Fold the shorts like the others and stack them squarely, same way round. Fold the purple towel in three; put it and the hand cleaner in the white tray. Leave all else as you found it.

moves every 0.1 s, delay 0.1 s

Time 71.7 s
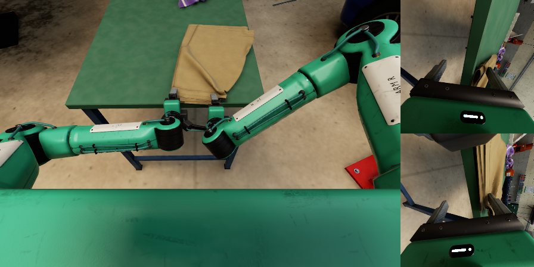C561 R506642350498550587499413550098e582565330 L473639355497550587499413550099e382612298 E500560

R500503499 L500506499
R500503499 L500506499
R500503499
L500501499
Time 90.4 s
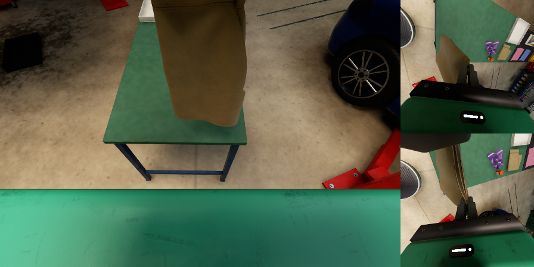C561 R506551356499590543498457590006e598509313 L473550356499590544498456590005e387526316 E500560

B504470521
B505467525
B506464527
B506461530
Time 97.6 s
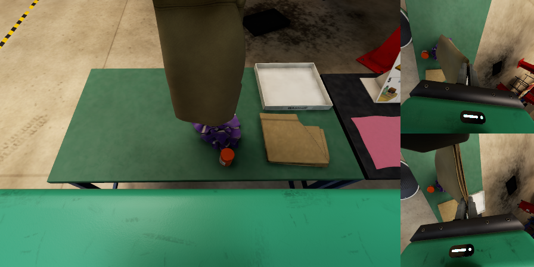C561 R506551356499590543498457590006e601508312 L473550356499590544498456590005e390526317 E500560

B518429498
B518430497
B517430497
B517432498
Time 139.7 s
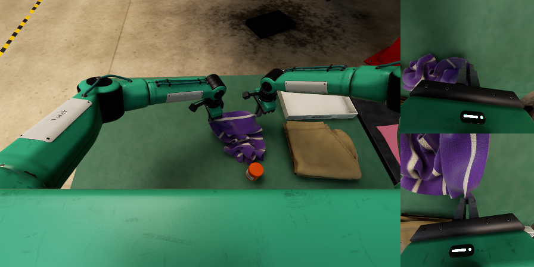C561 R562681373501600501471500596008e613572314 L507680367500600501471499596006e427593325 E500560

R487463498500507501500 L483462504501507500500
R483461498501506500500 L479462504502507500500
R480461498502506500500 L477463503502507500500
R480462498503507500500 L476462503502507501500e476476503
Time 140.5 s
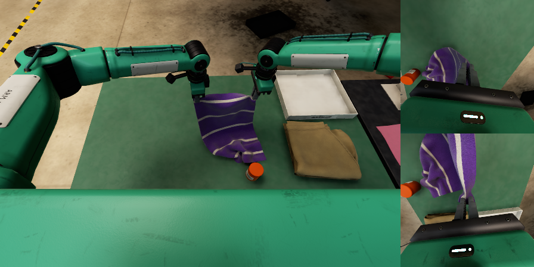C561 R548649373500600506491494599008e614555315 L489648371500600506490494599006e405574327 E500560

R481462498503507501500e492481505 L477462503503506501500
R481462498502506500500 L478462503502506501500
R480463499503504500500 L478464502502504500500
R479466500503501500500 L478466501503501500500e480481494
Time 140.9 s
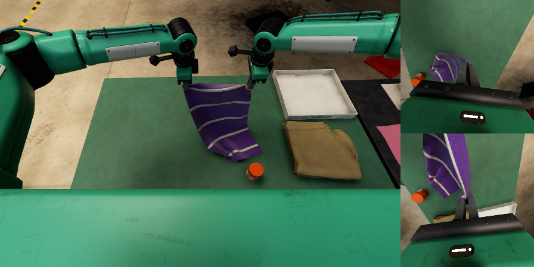C561 R540632373500599510500490599008e612547316 L480631373500599510500490599006e395565325 E500560

R478467501503500500500 L478467501504500500500e482481494
R479467501503500500500 L478466501503500500500e482481493
R479466500503500500500 L478467501503500500500
R479466500503500500500 L478467500503500500500
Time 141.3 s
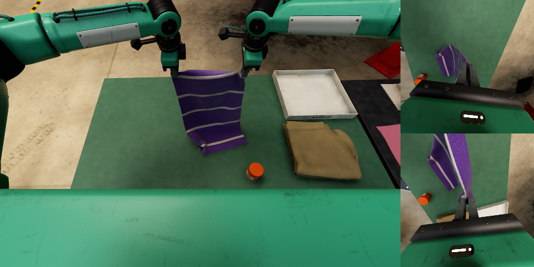C561 R531618374500599515501485599008e608540318 L471617374500599515500485599006e386557321 E500560

R479466501503500500500 L478467500503500500500
R479466501504500500500e484483505 L478466501504500500500
R479467500504499500500e484482504 L479467501503500501500
R479467500503499500500e484484504 L478466501503500501500
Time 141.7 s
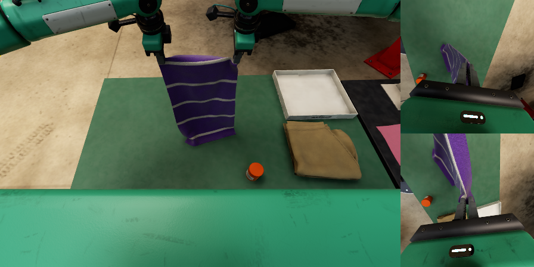C561 R522604374500598520500480598008e602532319 L461603374501598520500480598006e379550317 E500560

R480467500503500500500e484485504 L479466500503500500500
R480466501503500500500e484485503 L479467500503500500500
R482467501503500500500e484487503 L481468501503500500500
R484468500503500500500e485487502 L484469501503500500500
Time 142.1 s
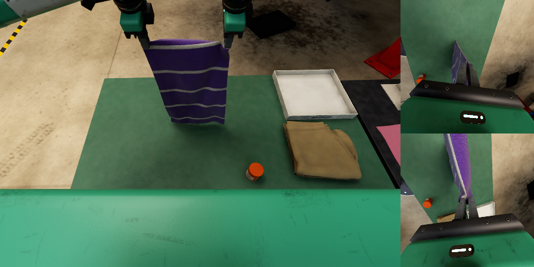C561 R513590375500597524500476597008e596525320 L452589375500597525500475597006e372545312 E500560

R486468500e486486501 L485468501
R486469500502500501500e485487501 L486469500502500501500
R486469501503500501500e485487501 L486468501503500501500
R487471500 L486470500
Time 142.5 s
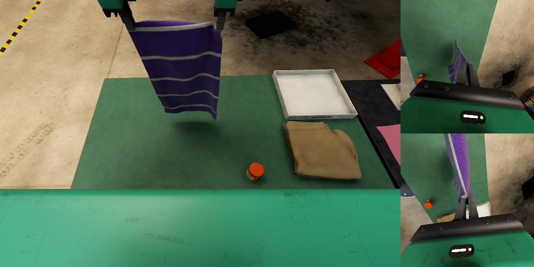C561 R507577376500596528500472596008e590519320 L446576376500596528501472596006e369539308 E500560

R492481499501500500500 L491481499501500500500
R497493499
hold
hold
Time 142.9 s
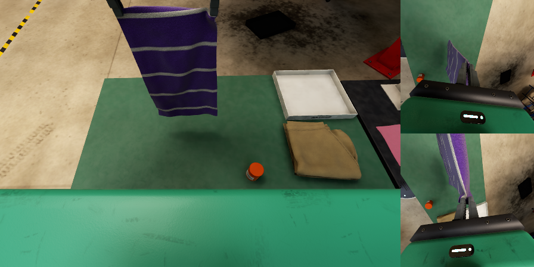C561 R503570377500596529500471596007e588517320 L442570377500596529501471596006e368538307 E500560

L502499499
hold
R502499497 L501498498
L502498498
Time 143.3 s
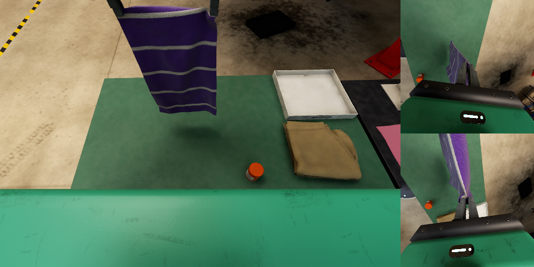C561 R503571376500596529500471596007e588517320 L442570377500596529501471596006e368538307 E500560

hold
hold
hold
hold
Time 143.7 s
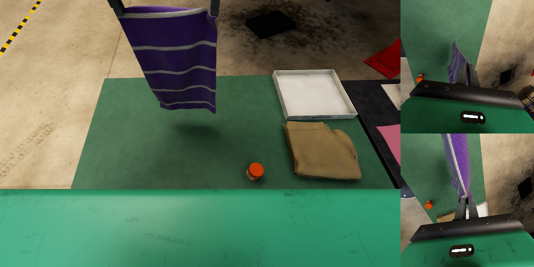C561 R504571376500596529500471596007e588517320 L443570377500596529501471596006e368538307 E500560

R501499498
hold
hold
hold
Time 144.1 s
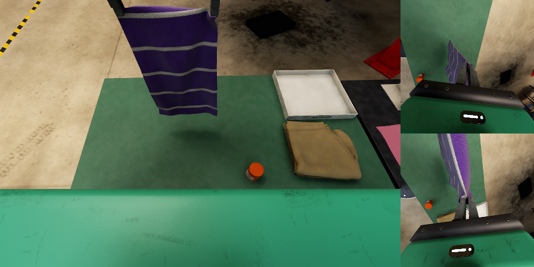C561 R504571376500596529500471596007e588517320 L443570377500596529501471596006e368538307 E500560

hold
hold
hold
hold
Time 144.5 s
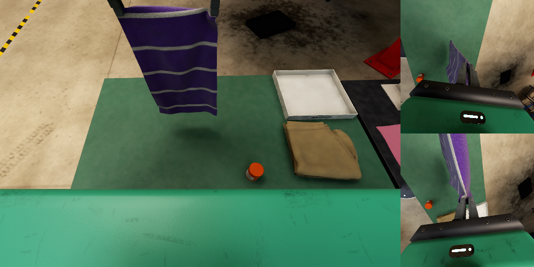C561 R504571376500596529500471596007e588517320 L443570377500596529501471596006e368538307 E500560

L501499498
hold
hold
hold
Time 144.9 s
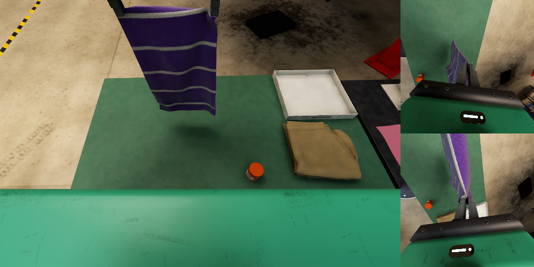C561 R504571376500596529500471596007e588517320 L443570376500596529501471596006e368538307 E500560

hold
hold
hold
hold
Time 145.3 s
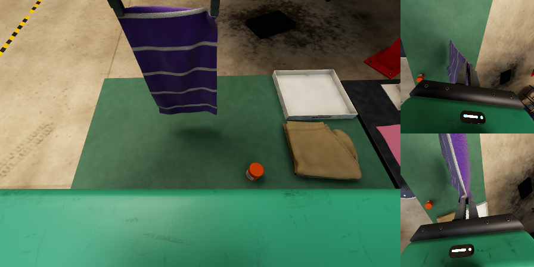C561 R504571376500596529500471596007e588517320 L443570376500596529501471596006e368538307 E500560

hold
hold
hold
hold
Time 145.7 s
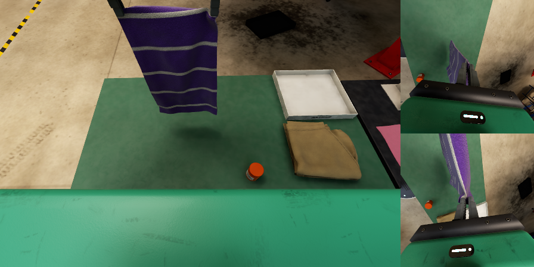C561 R504571376500596529500471596007e588517320 L443570376500596529501471596006e368538307 E500560

hold
hold
hold
hold
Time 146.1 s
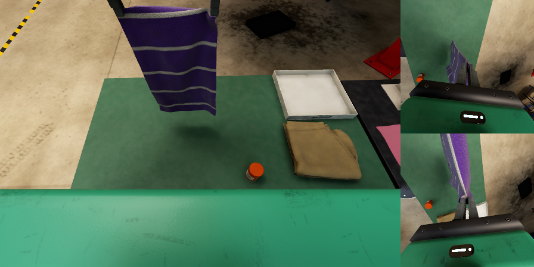C561 R504571376500596529500471596007e588517320 L443570376500596529501471596006e368538307 E500560

hold
hold
hold
hold
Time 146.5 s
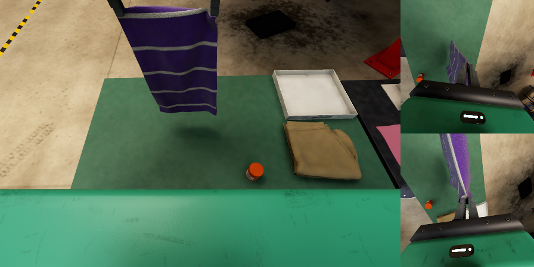C561 R504571376500596529500471596007e588517320 L443570376500596529501471596006e368538307 E500560

hold
hold
hold
hold
hold
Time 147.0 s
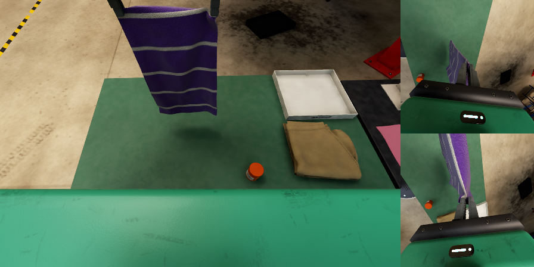C561 R504571376500596529500471596007e588517320 L443570376500596529501471596006e368538307 E500560

hold
hold
hold
hold
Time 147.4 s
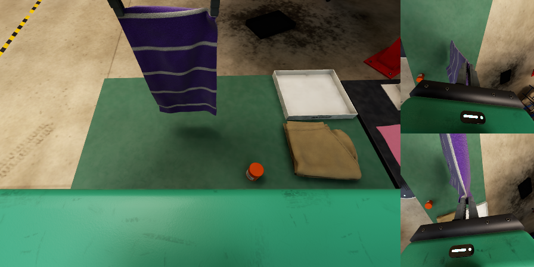C561 R504571376500596529500471596007e588517320 L443570376500596529501471596006e368538307 E500560

hold
hold
R501508499 L500507499
R501517500 L499515499501499500500
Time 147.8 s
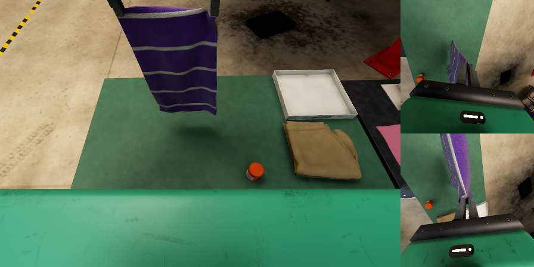C561 R504572376500596529500471596007e588518320 L443571377500596529501471596006e368538307 E500560

R502522501 L499518500
R502521502501499500500 L499518500500499500500
R501520501e498509504 L500518499
R501520500500499500500e498509504 L500517499
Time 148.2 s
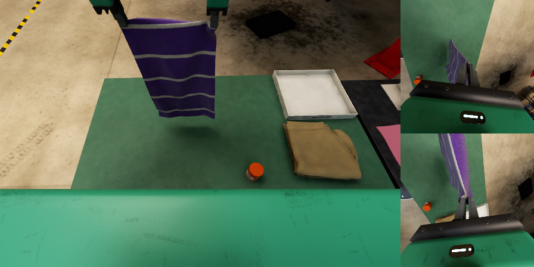C561 R504582377500596530499470596008e589522322 L442579377500596530499470596006e367542307 E500560

R501519500e499511504 L499517499
R502520500e499512504 L499518499500499500500
R502521499e499512504 L499519498e499507500
R502521498499500500500e499512504 L499520497499500500500e499506500
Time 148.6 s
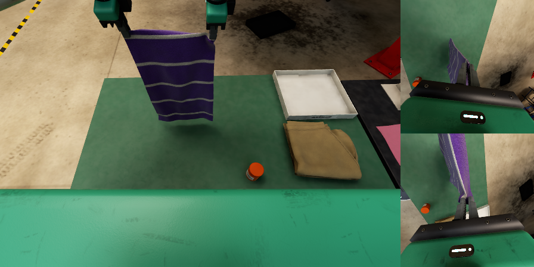C561 R504590378500596529499471596008e589526323 L442587377500596529498471596006e366545307 E500560

R502521496 L500520496
R502521494499500500500 L500520494499500500500
R502519489498500500500 L500519488
R502518482 L500518481498500501500
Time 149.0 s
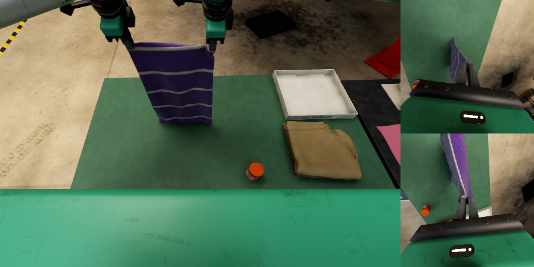C561 R504600375499596527499473596008e589530324 L442596374500596528499472596006e365549305 E500560

R501517478498500499500 L500517478498500501500
R501517477498500499500 L500517478498500500500
R501513477498500500500e502503500 L500513477498500500500
R501509475498500500500 L500509475497500500500
